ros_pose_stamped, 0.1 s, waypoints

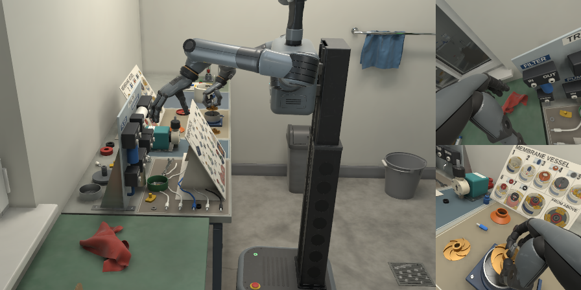R 405 -503 88, -11 31 -95, 97 23 -4, 6, tips 18 29 106, 25 60 109, 6 45 64, -14 43 56. L 469 382 379, 0 0 -100, -87 -50 0, 96, tips 17 13 122, 29 -106 123, 6 -107 125, -18 -107 121. Base. Camera 203 1880 949, 6 -91 -41, -100 -8 1
right_pose: {position: {x: 0.4052, y: -0.5029, z: 0.0878}, orientation: {x: -0.615, y: -0.771, z: -0.086, w: 0.140}}
right_gripper: {position: 0.0063}
right_thumb: {thumb_x: 0.0177, thumb_y: 0.0294, thumb_z: 0.1065}
right_index: {index_x: 0.0251, index_y: 0.0598, index_z: 0.1086}
right_middle: {middle_x: 0.0056, middle_y: 0.0447, middle_z: 0.0639}
right_ring: {ring_x: -0.0136, ring_y: 0.0427, ring_z: 0.0561}
left_pose: {position: {x: 0.4690, y: 0.3817, z: 0.3794}, orientation: {x: -0.866, y: 0.499, z: -0.002, w: 0.001}}
left_gripper: {position: 0.0960}
left_thumb: {thumb_x: 0.0169, thumb_y: 0.0126, thumb_z: 0.1220}
left_index: {index_x: 0.0291, index_y: -0.1060, index_z: 0.1235}
left_middle: {middle_x: 0.0056, middle_y: -0.1069, middle_z: 0.1246}
left_ring: {ring_x: -0.0180, ring_y: -0.1070, ring_z: 0.1210}
base: {forward: 0.0000, left: 0.0000, turn_left: 0.000}

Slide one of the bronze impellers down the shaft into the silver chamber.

right_pose: {position: {x: 0.4023, y: -0.5018, z: 0.0598}, orientation: {x: -0.616, y: -0.770, z: -0.085, w: 0.143}}
right_gripper: {position: 0.0000}
right_thumb: {thumb_x: 0.0179, thumb_y: 0.0362, thumb_z: 0.1044}
right_index: {index_x: 0.0241, index_y: 0.0525, index_z: 0.1050}
right_middle: {middle_x: 0.0056, middle_y: 0.0447, middle_z: 0.0644}
right_ring: {ring_x: -0.0134, ring_y: 0.0428, ring_z: 0.0569}
left_pose: {position: {x: 0.4714, y: 0.3800, z: 0.3799}, orientation: {x: -0.864, y: 0.503, z: -0.002, w: 0.001}}
base: {forward: 0.0000, left: 0.0000, turn_left: 0.001}
